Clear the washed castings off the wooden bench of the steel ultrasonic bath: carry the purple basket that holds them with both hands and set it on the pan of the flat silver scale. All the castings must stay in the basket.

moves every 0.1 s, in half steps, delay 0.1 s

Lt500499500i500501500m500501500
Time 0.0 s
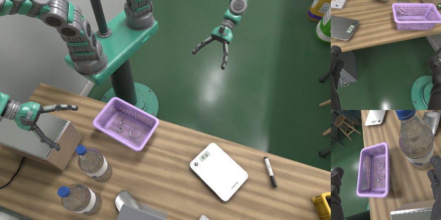C561 R415676328576565495458543420126t500425646i512574647m488574647e354611391 L552688419453557433418501558126t500575645i512426647m488426647e551625514

R501502503t500506500i500494500m500494500 L488502498501496503500t500494500i500506500m500506500
R505508508499500502500t500512500i500489500m500489500 L475504493503490503500t500488500i500512500m500512500
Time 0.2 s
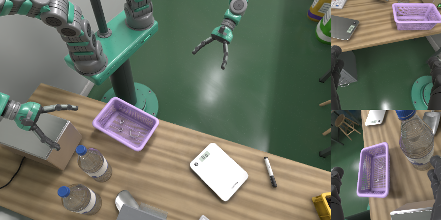C561 R415676328576565495458543420126t500427646i512572647m488572647e354611391 L552688418453557432418500557126t500573646i512428647m488428647e551625514

R510516514497500503500t500511500i500489500m500489500 L456506488502484505500t500489500i500511500m500511500
R514522520496500505500t500509499i500490499m500490499 L438508483504476508500t500491500i500511500m500511500
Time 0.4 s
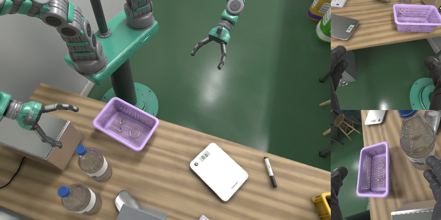C561 R416678329575566494457542420110t500436646i512563647m488563647e354611392 L547689417456557430415498553110t500564646i512437647m488437647e548624515

R516526525495500507500t500507500i500489500m500489500 L422510479507470511500t500493500i500511500m500511500
R519532529495500507500t500506500i500489500m500489500 L411510475508466512500t500495500i500511500m500511500
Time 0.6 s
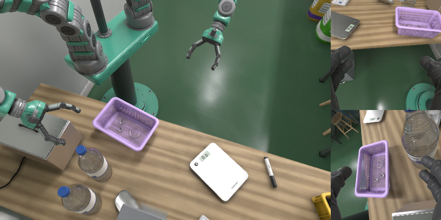C561 R418681332574567493457540419100t500440646i512557647m488557647e355611395 L540690415461556427410494543099t500560646i512443647m488443647e544623518

R520534527495500507500t500506500i500488500m500488500 L405512475508464514500t500494500i500511500m500511500
R522534525495500507500t500506500i500489500m500489500 L405512475506464513500t500493500i500511500m500511500
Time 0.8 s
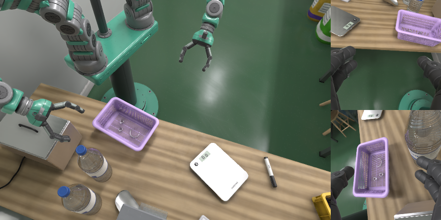C561 R420684335572569492456537418089t500444646i512550647m488550647e355611397 L530692412468557424406488531089t500556646i512450647m488450647e537621518

R523534524493500506500t500507500i500496500m500496500 L405514473506462513500t500492500i500504500m500504500
R523536524493500506500t500508500i500496500m500496500 L404516472506462513500t500492500i500504500m500504500
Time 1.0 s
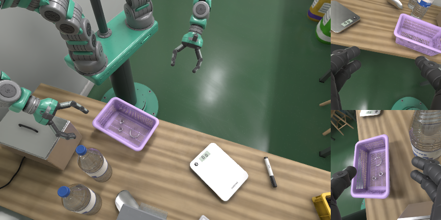C561 R422688337571570491455534418080t500448646i512545647m488545647e356611398 L520693409476557422403483518079t500552646i512455647m488455647e531619516

R524538522495500507500t500509500 L406516471507462511500t500492500i500503500m500503500
R523538519495502507500t500501500i500496500m500496500 L406518471506464513500t500499500i500504500m500504500
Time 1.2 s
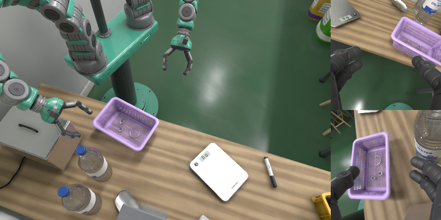C561 R424691339569571490454532417075t500452646i512544647m488544647e357612399 L513694407482558420402480507075t500548646i512456647m488456647e527619515

R525540518495502507500t500510499i500488499m500488499 L404520472506464513500t500490499i500512499m500512499
R524540515493500506500t500502500i500499500m500499500 L406520471506462513500t500498500i500501500m500501500
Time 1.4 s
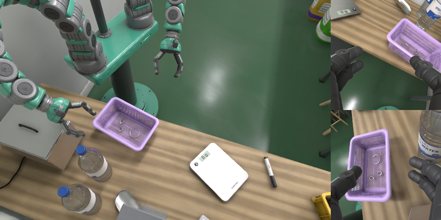C561 R427696341567573487453529417067t500455646i512539647m488539647e359612400 L501697403492559420404474490067t500545646i512461647m488461647e517618508

R524540515493500506500t500506500i500497500m500497500 L409522470507464511500t500495500i500502500m500502500
R524538511493500506500t500498500i500505500m500505500 L411522469507466511500t500502500i500495500m500495500
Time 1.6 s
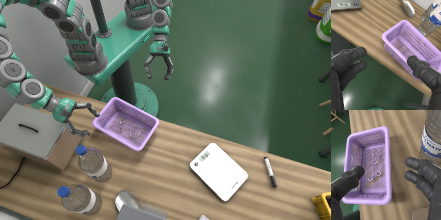C561 R430701343566574486452526416063t500458646i512538647m488538647e361614400 L491699400500561421407470477063t500542646i512462647m488462647e509617501

R522536508495500507500 L416524468505466510500
R521536506495500507500t500498500 L421526471503468510500
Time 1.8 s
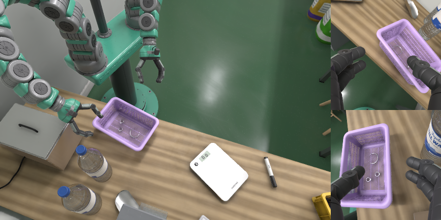C561 R432704344564575484452523416065t500458646i512540647m488540647e363615399 L483702397507563423412467466066t500543646i512460647m488460647e502618493

R523538507496500505500 L425528472503468510500
R523538502494500504500 L426534468505468510500e430524418
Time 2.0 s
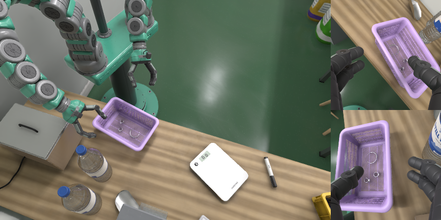C561 R434707344563576484452521415067t500457646i512541646m488541646e364615399 L477704395511564424416465458067t500543646i512459647m488459647e499620490

R523538502494502504500 L425540466504466512500e398506413
R521536501494502504500 L434544465503468510500e402512419
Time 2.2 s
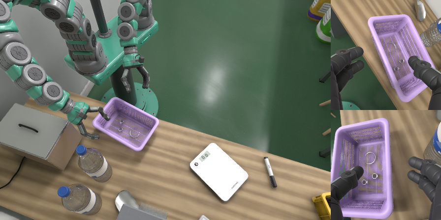C561 R437713344561577481451518415067t500457646i512541646m488541646e366618396 L468709391519567428425462445068t500543646i512459646m488459646e487622477

R519534501494500504500 L449546466503472510500e430532429
R516526497496500505500 L471542474502478507500
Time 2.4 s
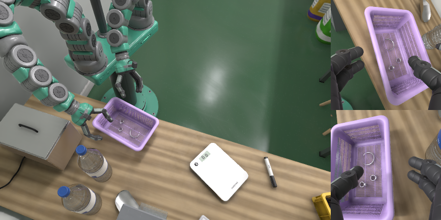C561 R439716344560577480450516415068t500457646i512542646m488542646e368619395 L462714387524568431433461437068t500543646i512459646m488459646e480625469

R512518496497500503500 L487538482500484504500
R507510498 L500524489501490503500
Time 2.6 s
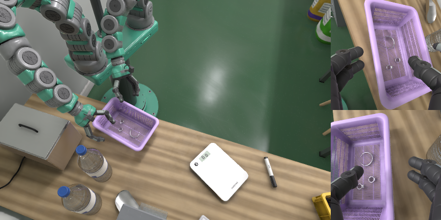C561 R441718344559578479450515414068t500457646i512542646m488542646e370620393 L461718386527569433437460433068t500543646i512459646m488459646e477629465

hold
hold
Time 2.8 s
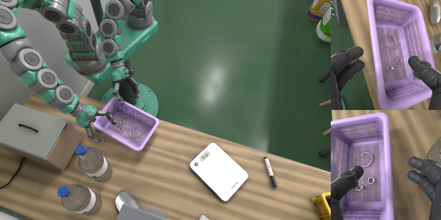C561 R441719344559578479450514414068t500457646i512542646m488542646e370621393 L461719385528570434439460432068t500543646i512459646m488459646e477630464

hold
R505516498t500502500i500498500m500498500 L503514493497500501500t500498500i500502500m500502500
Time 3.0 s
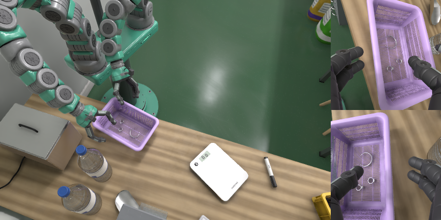C561 R441719344559578479450514414068t500457646i512542646m488542646e370621393 L461719385528570434439460432068t500543646i512459646m488459646e477629464

R513534499499500502500 L508532484
R522552500t500506499i500495500m500495500 L512550479t500494500i500505500m500505500
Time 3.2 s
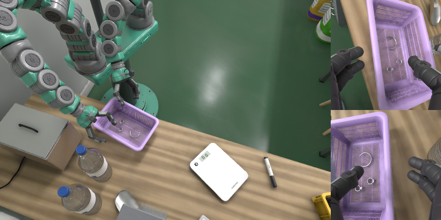C561 R442722344559578478450514414065t500458646i512540646m488540646e370623391 L461722384527569433439459432065t500542646i512460647m488460647e477632462

R527562502t500504500 L515560478t500496500
R525558501t500505500i500495500m500495500 L514560480t500495500i500505500m500505500
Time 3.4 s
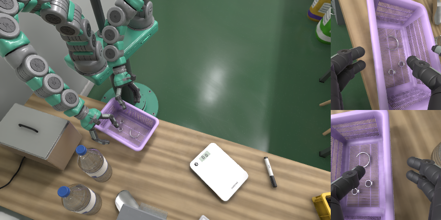C561 R445729344558578479450514414059t500461645i512538646m488538646e372627386 L463729381527569433439459432059t500539646i512462647m488462647e477636459

R519546501t500502500i500499500m500499500 L511546483t500498500i500501500m500501500
R513532500t500506500i500496500m500496500 L509532488t500494499i500504500m500504500
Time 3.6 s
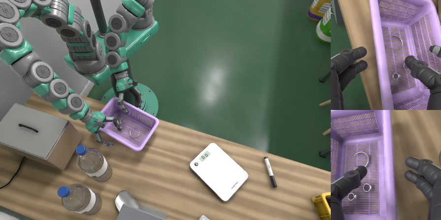C561 R447734344559578479450514414056t500463645i512536646m488536646e373631383 L464734379527569433439459432056t500537646i512464647m488464647e478640456

R509522499t500504500i500495500m500495500 L505524493t500496500i500505500m500505500
R504512500t500505500 L501514496t500495500i500505500m500505500
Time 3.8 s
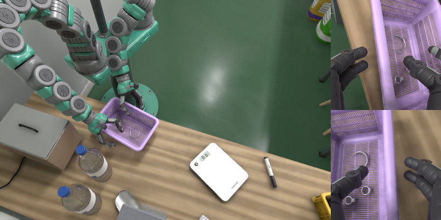C561 R448736344558578479450514414050t500467645i512534646m488534646e373633381 L465736378527569433439459432050t500534645i512466647m488466647e478642455

R502508501t500505500i500495500m500495500 L501506498t500495500i500505500m500505500
Rt500505500i500495500m500495500 L500502500t500495500i500505500m500505500
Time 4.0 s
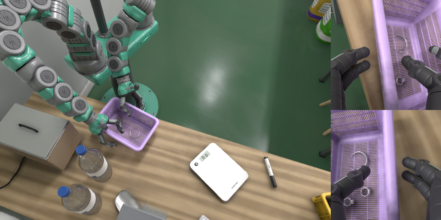C561 R448737344558578479450514414045t500469645i512531647m488531647e373634381 L465737378527569433439459432045t500531645i512469647m488469647e478643454

Rt500505500i500495500m500495500 Lt500495500i500505500m500505500
Rt500505500i500495500m500495500 Lt500495500i500505500m500505500
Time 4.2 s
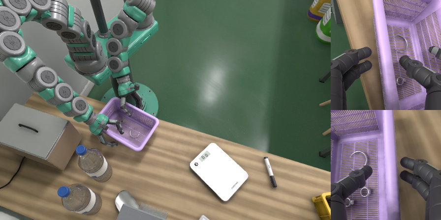C561 R448737344558578479450514414039t500472645i512528647m488528647e373634381 L465737378527569433439459432039t500528645i512472647m488472647e478643454

Rt500505500i500495500m500495500 Lt500495500i500505500m500505500
Rt500505500i500495500m500495500 Lt500495500i500505500m500505500
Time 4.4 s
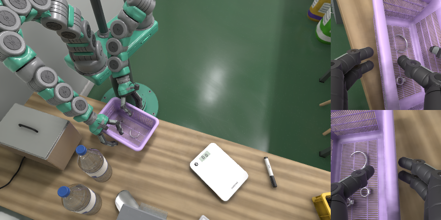C561 R448737344558578479450514414033t500475645i512525646m488525646e373634381 L465737378527569433439459432033t500525645i512475647m488475647e478643454

Rt500505500i500495500m500495500 Lt500495500i500505500m500505500
Rt500505500i500495500m500495500 Lt500495500i500505500m500505500
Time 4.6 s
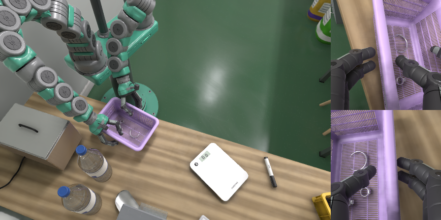C561 R448737344558578478450514414028t500478645i512523646m488523646e373634381 L465737378527569433439459432028t500523645i512477647m488477647e478643454

Rt500505500i500495500m500495500 Lt500495500i500505500m500505500
Rt500505500i500495500m500495500 Lt500495500i500505500m500505500
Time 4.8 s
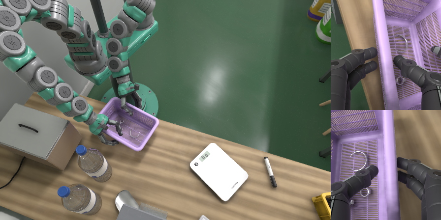C561 R448737344558578478450514414021t500481645i512519647m488519647e373634381 L465737378527569433439459432021t500519645i512481647m488481647e478643454

Rt500505500i500495500m500495500 Lt500495500i500505500m500505500
Rt500505500i500495500m500495500 Lt500495500i500505500m500505500
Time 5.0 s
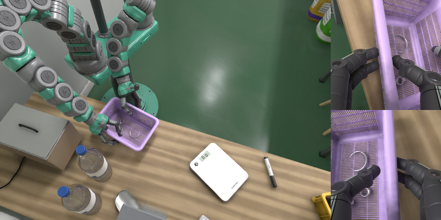C561 R448737344558578478450514414016t500484645i512517647m488517647e373634381 L465737378527569433439459432016t500517645i512483647m488483647e478643454

Rt500505500i500495500m500495500 Lt500495500i500505500m500505500
Rt500505500i500495500m500495500 Lt500495500i500505500m500505500
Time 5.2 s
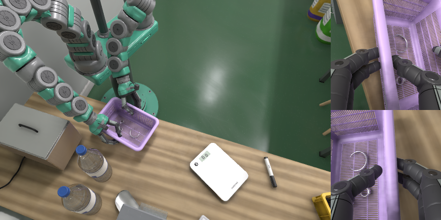C561 R448737344558578478450514414009t500488645i512514647m488514647e373634381 L465737378527569433439459432009t500513645i512487647m488487647e478643454

Rt500505500i500495500m500495500 Lt500495500i500505500m500505500
Rt500499500i500495500m500495500 Lt500495500i500505500m500505500
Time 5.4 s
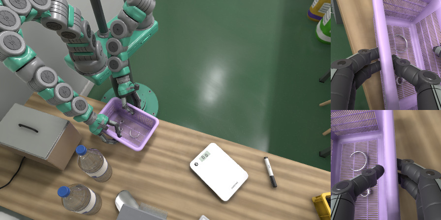C561 R448737344558578479450514414004t500490646i512511647m488511647e373634381 L465737378527569433439459432004t500510646i512490647m488490647e478643454

Rt500499500i500495500m500495500 Lt500501500i500505500m500505500
Ri500495500m500495500 Lt500498499i500501499m500501499
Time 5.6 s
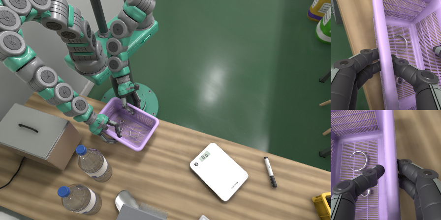C561 R448737344558578478450514414002t500489646i512508647m488508647e373634381 L465737378527569433439459432002t500510646i512491647m488491647e478643454

Rt500505498i500498499m500499499 Lt500493497i500504498m500504498
R500500500t500509496i500496497m500496497 Lt500488495i500506497m500506497
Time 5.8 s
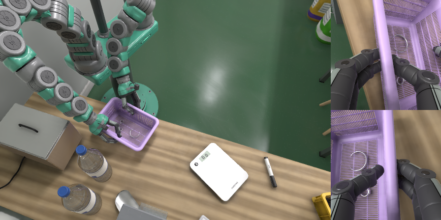C561 R448737344558578478450514414001t500489646i512507647m488506647e373634381 L465737378527569433439459432001t500510646i512492647m488492647e478643454

R500498500t500513495i500494496m500494496 L500498500t500488495i500508497m500508497
R501490498 L500490500
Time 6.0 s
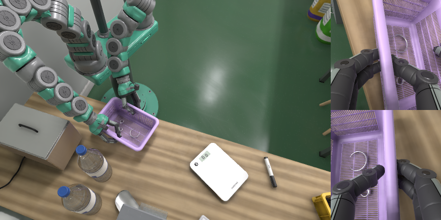C561 R448737344558578479450514414000t500491645i512507646m488506646e373634381 L465737378527569433439459432000t500509646i512492646m488492647e478643454

R501478498t500510495 L500478500t500489495
R500454500i500493497 L500454500
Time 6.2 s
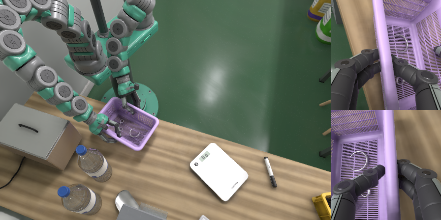C561 R448735344558578479450514414000t500491645i512507646m488506646e374632382 L465735378527569433439459432000t500509646i512492646m488492646e478641455

R500436500t500510496 L499436502
R501438498t500509496 L499438502
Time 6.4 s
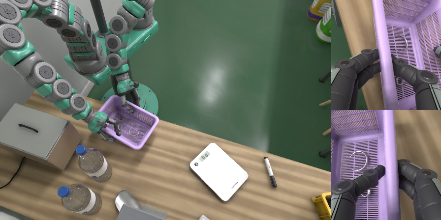C561 R448729344558578478450514414000t500491645i512507646m488506646e375627385 L465729378527569433439459432000t500509646i512492646m488492647e478636458

R500454500 L500454500
R500476500 L502472501
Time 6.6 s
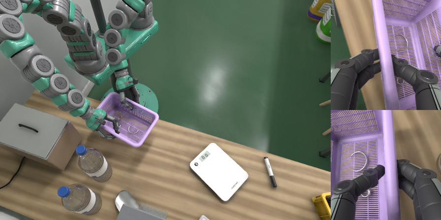C561 R448723344558578478450513414000t500491645i512507646m488506646e376623388 L465724378527569433439459432000t500509646i512492646m488492646e477633459

hold
hold
